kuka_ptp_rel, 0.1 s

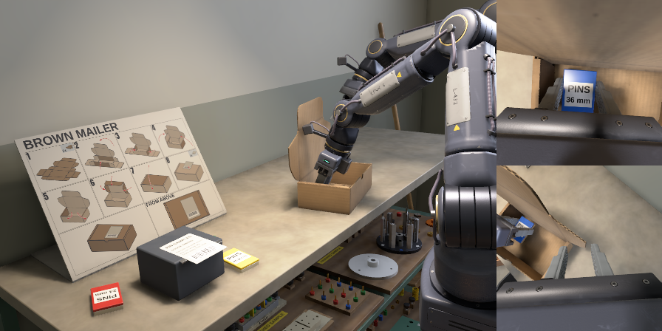R joints -21 14 -26 90 18 55 -63, 530 -197 1033, 39 43 -81, 74 -67 0, 36. L joints -74 51 -56 102 14 37 28, 475 10 884, 37 7 -93, 17 -98 -1, 49. Torso joints 422. Base. Camera -99 1005 1297, 61 -74 -28, -78 -62 -5

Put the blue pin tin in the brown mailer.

L: PTP_REL {A1 0.31, A2 0.43, A3 0.21, A4 0.05, A5 0.09, A6 -0.33, A7 -0.01}
L: GRIP(64.3)
